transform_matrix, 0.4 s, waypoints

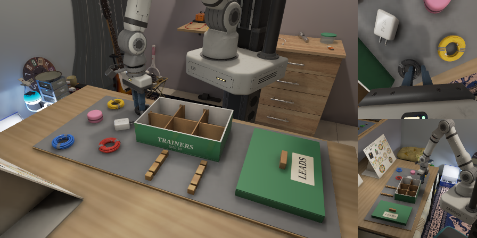R 478 8 28, -1 0 -100, 5 -100 -1, 20. Camera 858 672 456, -54 -64 -54, -76 65 -1
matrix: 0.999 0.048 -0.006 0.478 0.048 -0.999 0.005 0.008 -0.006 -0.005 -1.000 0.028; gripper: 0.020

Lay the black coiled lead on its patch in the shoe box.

matrix: 0.996 0.092 -0.005 0.481 0.092 -0.996 -0.004 0.013 -0.005 0.003 -1.000 0.107; gripper: 0.015
